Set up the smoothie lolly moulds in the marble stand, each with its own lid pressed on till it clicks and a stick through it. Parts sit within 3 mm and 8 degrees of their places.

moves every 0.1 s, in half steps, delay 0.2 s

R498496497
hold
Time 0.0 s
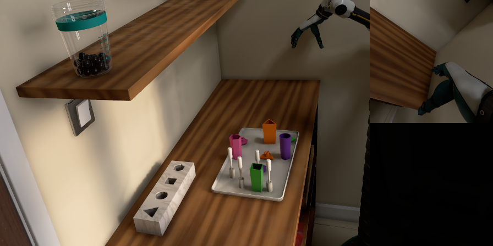C527 R616638663500600500412500548096t515488623i521606624m504606625r487607622l472604602e706631638

Ri501500500r500489501l500498501
Ri502500500m501500500r500458494l502476507
Rm502500500r502436467l506446496
Rm502500500r503448447l507438468
Ri501500500r502475456l504461454
Rl502488462
hold
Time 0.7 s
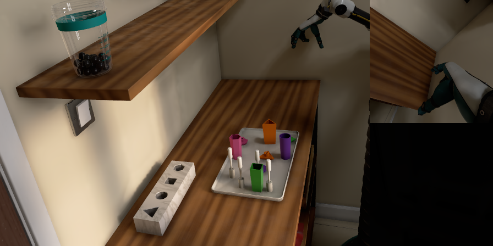C527 R616638663500600500412500548096t515488623i523606624m506606625r489543592l477551599e706631638

Rr500501495l501500494
Rr500500498l500500498 B500502500
Rr500500498l500500499 B500507502
Rr500500498 B500514504
Rr500500498 B499522505
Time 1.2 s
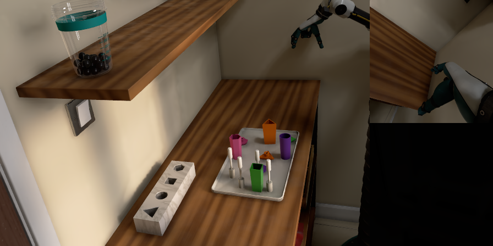C527 R616638663500600500412500548096t515488623i524605624m506606625r490540568l479539560e705631638

B499530507
Rr500501499 B499537509
R496496495 B498542510
B498549511
B498554513
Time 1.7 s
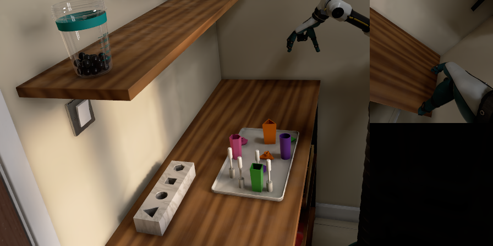C527 R606637648500600500411500546096t515488623i524605624m506606625r490540566l479539560e694631623

B498560514
B497562515
B497567516
B497570517
B497573517
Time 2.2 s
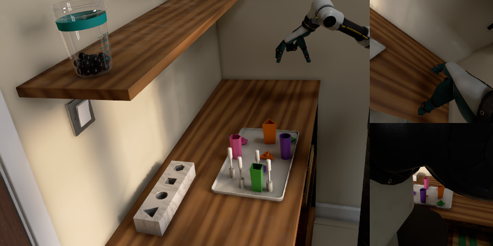C527 R588638618500600500409500541096t515488623i524605624m506606625r490540566l479539560e676631597

B497573517
B497574518
B497574518
B497572517
B497571517
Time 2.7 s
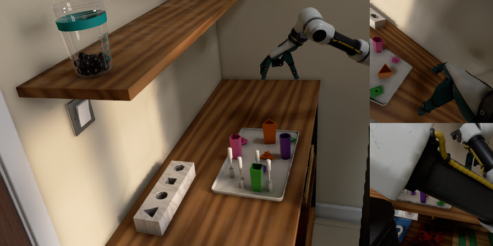C527 R568638583500600500407500536096t515488623i524605624m506606625r490540566l479539560e660631569

B497569516
B497566516
B497563515
B498558514
B498552512
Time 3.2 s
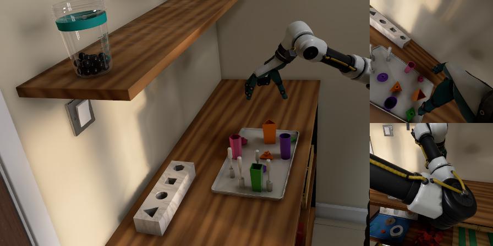C527 R549638543500600500405500530096t515488623i524605624m506606625r490540566l479539560e642630536

B498547511
B498540510
B499534508
B499527506
B500520505
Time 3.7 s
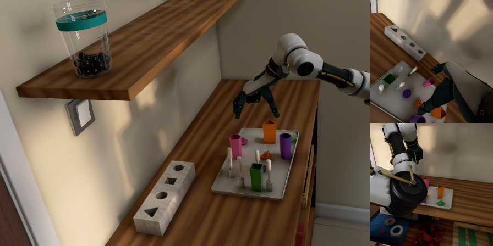C527 R536638512500600500403500526096t515488623i524605624m506606625r490540566l479539560e629630507

B500513503
hold
hold
hold
hold
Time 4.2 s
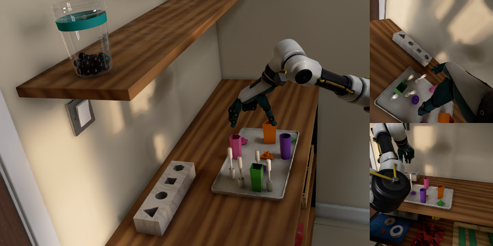C527 R533638503500600500403500525096t515488623i524605624m506606625r490540566l479539560e626630501

hold
hold
hold
hold
hold
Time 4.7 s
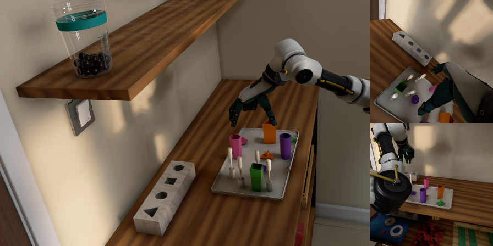C527 R533638504500600500403500525096t515488623i524605624m506606625r490540566l479539560e626631501

R493506517500504500500t500505501i500493501m500494500
R485518538500510500500t500512501i500485501m500488500
R476530559500516500500t500512501i500486501m500488500
R470540574502520499500t500513500i500489500m500488500
R468544585502524499500t500512500i500489500m500488500
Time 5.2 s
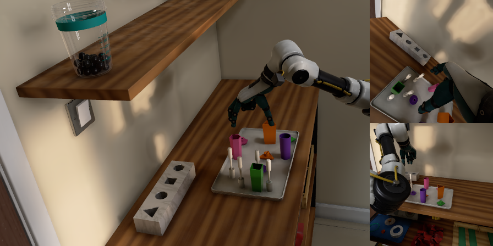C527 R532639508500600500404500528091t515493624i524598626m506601625r490540566l479539560e624632500

R469544587503524500500t500513500i500489500m500488500
R471544583503524500500t500503500i500501500m500499500
R474540573503524500500t500512499i500497499m500496499r500500499l500500499
R480534551t500503500i500497500m500495500r500500501l501500500
R489526533t500503500i500495500m500495500r500500501
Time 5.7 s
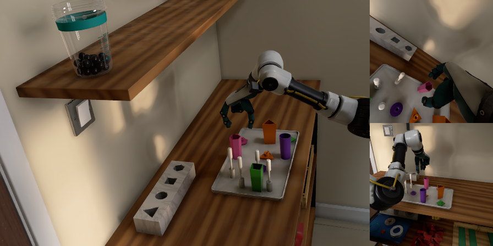C527 R523651529500600499411501546057t515511624i524581626m506584625r490540566l479539560e611641493

R498512514501502502500t500502500i500498500m500499500r500500501
Rt501516498i499492499m500494499r500500498l500500498
Rt500499500i500499500m500499500r500500499l499500500
R500496497i500501500
R500500497t499491501r500500501l500500501
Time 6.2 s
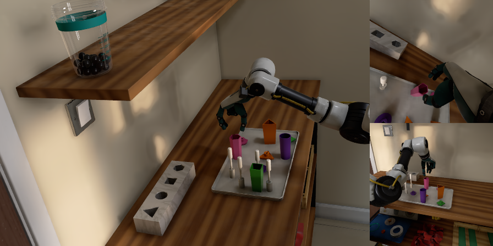C527 R520657537500600499415500552039t516523624i523575625m506578625r490540565l479539559e606641490

R502512496
R504528495502500499500t500499500
R504538495
R504540495t500506500i500495500m500495500
R504538495t500505500
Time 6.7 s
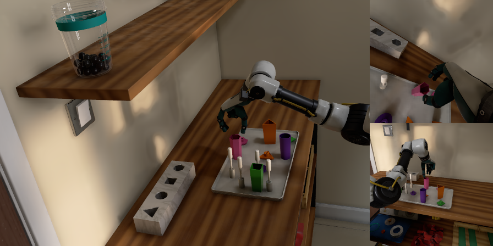C527 R521662537501600500415500552049t515515624i523578625m506579625r490540566l478539560e607644489

R502530496t500505500m500495500
R500518497t500504500i500495500m500495500
Rt500504500m500495500
Rt500504500i500496500m500495500
Rt500504500i500496500m500495500
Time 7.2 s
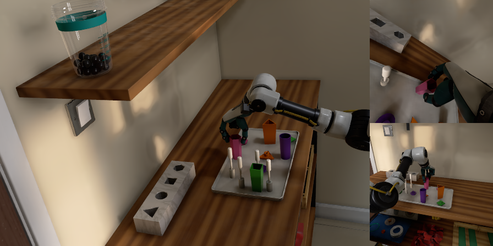C527 R521670536501600500415500552036t515521624i523572625m506572625r490540566l478539560e609646487

Rt500499500i500495500m500498500
R502492499t500502500i500499500
R502480499t501507498i500499499m500498499r500500499l501500499
R500466497t501513497i500498499m500496498r500500497l501500497
R502458496t501513497i499496499m500495498
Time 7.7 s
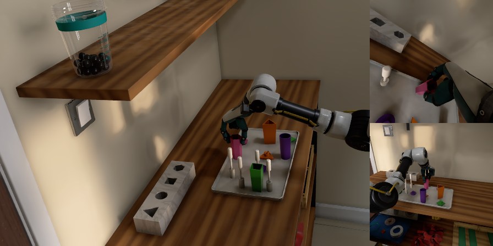C527 R521670537501600500415500552032t515522625i524568626m506569625r490540566l478539560e608646487

R502462496i499494499m500494498r500500497
R502476499t500510498r500500497l501500497
hold
R500496497r500500497
Rr500500497l500500498
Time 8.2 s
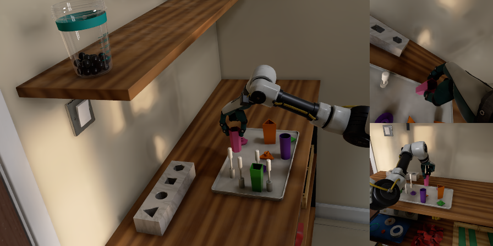C527 R521662537500600500415500552030t515524624i523569625m506569625r490540562l479539556e608644489

hold
hold
R502494496r500501498l500501498
R504492495
hold
Rr499501499l500501499
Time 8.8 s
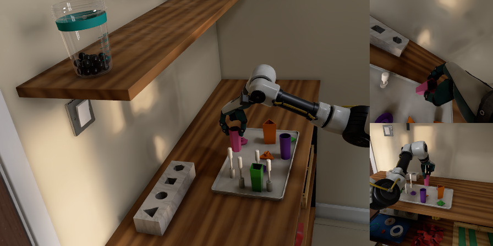C527 R521662536500600500415500552030t515524624i523569625m506569625r490540558l479540552e608644489

R500496497
hold
R498492497r500502499l500501500
R490482493
R477474485
R451472474501494502500
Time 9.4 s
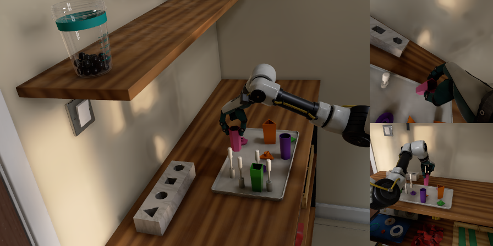C527 R520661536500600500415500552030t515524624i523569625m506569625r490543556l478542551e606643489

R430474464501490502500
R412478457502488499500
R408480455502490499500
R408480455501490502500
R408480455501490502500
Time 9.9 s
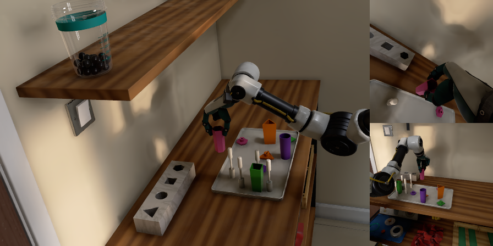C527 R502656527501600500411500546030t515524624i523569625m506569625r490543556l478542551e584641478

R408482455501490502500
R411482456501490502500
R418486458501488502500
R430494464503490500500
R452508475
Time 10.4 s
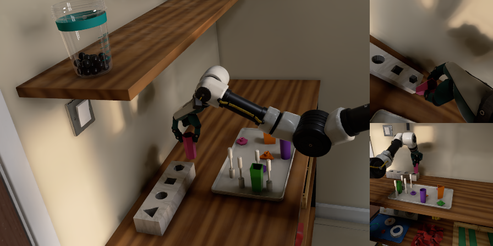C527 R478652516500600501407500537030t515524624i523569625m506569625r490543556l478542551e564629467

R478516486
R494510495
hold
hold
hold
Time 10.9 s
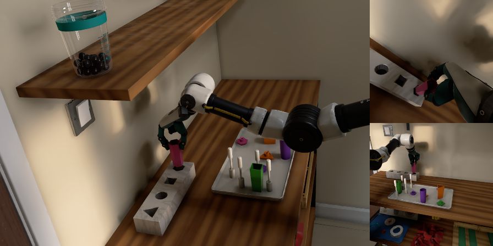C527 R471655513500600501406499535030t515524624i523569625m506569625r490543556l478542551e560624463

R502510496
R505524496
R505536496
R503538498
R502536496
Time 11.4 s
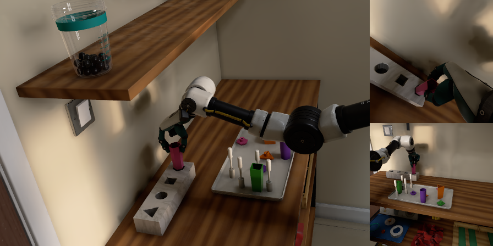C527 R472659513500600502406499535030t515524624i523569625m506569625r490543556l478542551e561626463

R502528496
R503522498
R503516498
R503508498
hold
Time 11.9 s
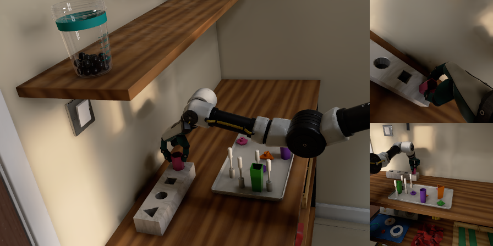C527 R472668513500600502406499535030t515524624i523569625m506569625r490543556l478542551e562628462

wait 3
Rt501508499i500496499m500496499
Rt500503500i500499500m500499500
Rt500499500i500501500m500501500
Rt500497500i500503500m500503500
Rt500495500i500505500m500505500
Rt500491500i500509500m500510500r500498504l501498502
Rt500493500i500507500m500507500r500499504l500499503
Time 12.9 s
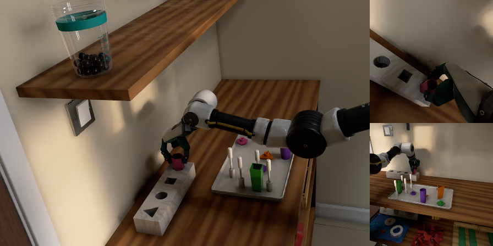C527 R472668513500600502406499535034t515522624i524571625m506571625r490543556l478542551e562628462

Rr500498507l501498506
hold
Rr500500504l500499502
Rr500500502l500500502
Rr500500502
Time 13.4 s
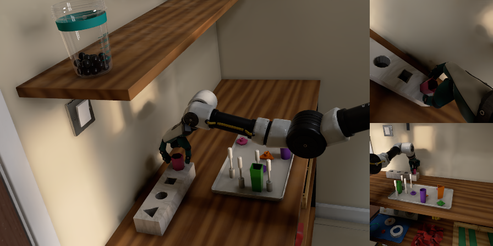C527 R472668513500600502406499535049t515515624i524579625m506579625r490540563l479539557e562628462

hold
Rr500500502l500500502
hold
R500492497t500505500i500495500m500495500
R500476497l501500500
R504460499t500505500i500495500m500495500
R521452512t500504500i500495500m500495500
R540458528t500504500
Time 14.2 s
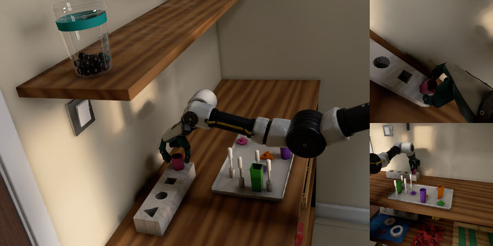C527 R471667513500600501406499535043t515517624i524575625m506575625r490541566l478539560e562628462

R563480546498498501500t501500500i500499500m500499500
R578502557t501505499i500498499m500498499r500500499l500500499
R586516564t500502500i500499500m500499500l500499500
R586518564500498500500t500504500i500498500m500498500l500499500
R585518562t500506499i500497500m500496499r500500498l500500498
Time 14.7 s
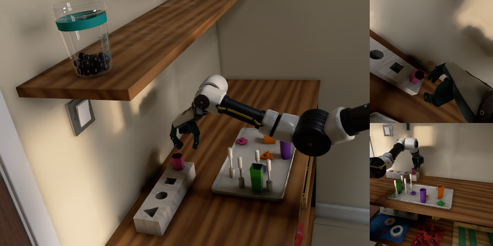C527 R485661524499600501406499534033t516523624i524570625m506570625r490541566l479539559e573635473

R585516562499498498500t500499500i500501500m500501500r500500501l500501500
R586516564i500501500l500500501
R586516564
R585518562500498500500
R583516563
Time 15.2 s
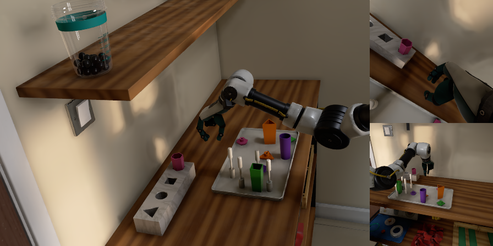C527 R506667541500600501406500533031t515524624i524570625m506570625r490540566l479539559e592638487

R578516560498498501500
R570516553497498500500
R554516537
R535516521
R516508508
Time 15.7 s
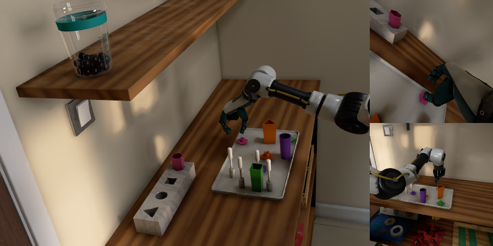C527 R526672557500600500405500531032t515523624i524570625m506571625r490540566l479539560e607634496

R506502501
hold
hold
R501510494503500500500
R501526494t500504500i500496500m500495500
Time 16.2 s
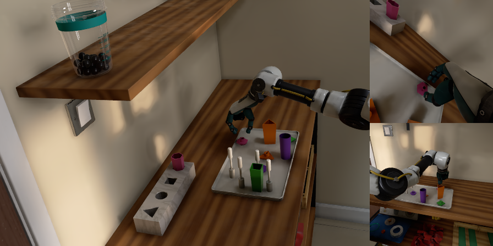C527 R529674560500600499405500531032t515523624i524570625m506571625r490540566l479539560e608634497

R501534494
R500528497t500504500i500496500m500495500
R500516497t500504500i500496500m500495500
Ri500496500m500495500
Rt500503500i500496500m500495500
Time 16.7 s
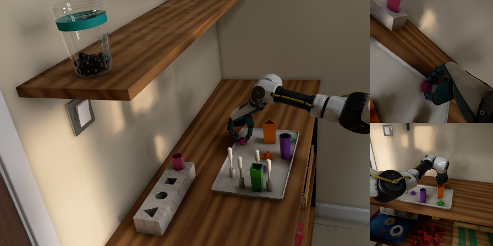C527 R528682559500600500405500531022t515528624i524565625m506565625r490540566l479539560e607636495

Rt500503500i500495500m500495500
Rt500503500i500496500m500495500
Rt499504500i500495500m500495500
Rt499499500i500495500m500500499
R503494498t500501500i500499500m500499500
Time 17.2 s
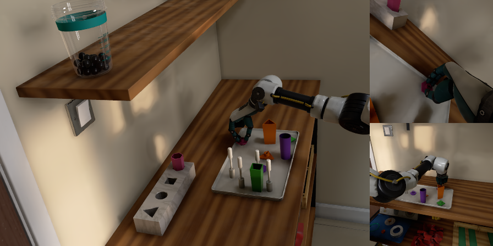C527 R528682559500600501405500531013t516531624i524559625m506558626r490540566l479539560e607636495

R503480498t501507498i499498499m500496498r500500499l500501499
R502466496t502515496i499496498m500493498r500500497l501500497
R500458497t501514496
R502462496i499494498r500500497l501501497
R500474497m499494497r500500497l501501497
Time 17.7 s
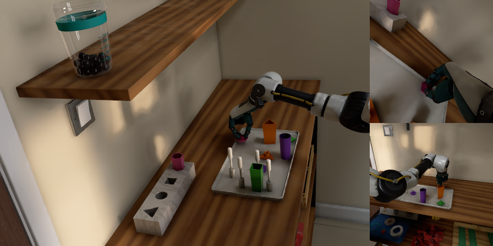C527 R528677559500600501405500531010t516533624i524558625m507557625r490540564l479539557e608635496

R502488496r500500497
Ri498493498m499493497r500500497l500500498
Rt500512496r500500497l500500498
R500494497t500513496l500500498
R494480492i499493497r500501497l500501498
